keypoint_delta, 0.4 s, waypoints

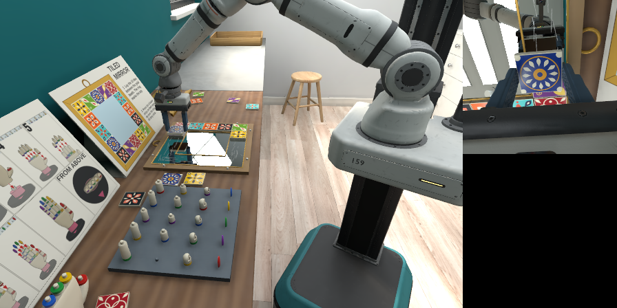R -207 444 899, 1 100 1, -99 1 12, 55. Base. Camera 502, -1 53 85, 100 3 0

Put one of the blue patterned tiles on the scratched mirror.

R487500480492501500507500497 B500500500
